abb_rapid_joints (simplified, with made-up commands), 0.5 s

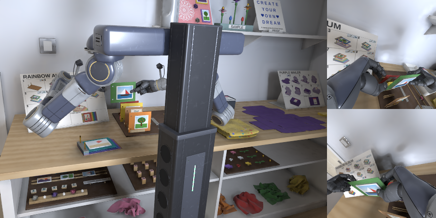R joints 76 37 -85 110 65 -42 48, 507 -104 199, 17 89 -42, 98 -18 1, 0, tips 15 38 124, 25 53 126, 6 55 125, -10 43 56, -22 42 51. L joints 51 49 -70 89 95 -49 25, 540 51 211, -17 -89 -42, -98 19 0, 17, tips 15 -31 124, 24 -63 125, 6 -63 125, -10 -40 66, -22 -39 60. Torso joints 582. Base. Camera -763 532 556, 79 -53 -30, -54 -84 6
T_ROB_R: MoveAbsJ [76.5,36.8,-84.7,109.7,65.2,-41.9,48.0], v10, fine, tool0;
T_ROB_R: g_MoveTo 0.5;
T_ROB_R: Set_thumb [15.3,38.4,124.1];
T_ROB_R: Set_index [24.7,53.1,125.9];
T_ROB_R: Set_middle [6.1,54.6,125.4];
T_ROB_R: Set_ring [-10.4,42.9,55.8];
T_ROB_R: Set_little [-21.9,42.0,51.1];
T_ROB_L: MoveAbsJ [51.2,49.5,-70.3,88.5,95.0,-49.0,24.6], v10, fine, tool0;
T_ROB_L: g_MoveTo 17.2;
T_ROB_L: Set_thumb [14.6,-31.0,124.3];
T_ROB_L: Set_index [24.1,-62.9,125.0];
T_ROB_L: Set_middle [6.1,-63.4,124.9];
T_ROB_L: Set_ring [-9.6,-39.7,65.6];
T_ROB_L: Set_little [-21.6,-39.1,59.8];
Set_torso [581.7];
Set_base [0.0,0.0,0.0];

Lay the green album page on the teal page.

T_ROB_R: MoveAbsJ [76.7,36.7,-84.8,109.8,65.2,-41.8,47.8], v10, fine, tool0;
T_ROB_R: g_MoveTo 0.0;
T_ROB_R: Set_thumb [18.6,59.2,115.8];
T_ROB_R: Set_index [20.8,40.2,120.0];
T_ROB_R: Set_middle [5.5,44.8,120.3];
T_ROB_R: Set_ring [-10.2,42.4,56.0];
T_ROB_R: Set_little [-21.4,41.5,51.5];
T_ROB_L: MoveAbsJ [52.6,46.3,-72.8,92.5,90.0,-45.0,27.7], v40, fine, tool0;
T_ROB_L: g_MoveTo 17.3;
T_ROB_L: Set_thumb [14.7,-30.9,124.3];
T_ROB_L: Set_ring [-9.7,-39.5,65.5];
T_ROB_L: Set_little [-21.5,-39.1,60.0];
Set_base [-0.1,0.0,0.0];
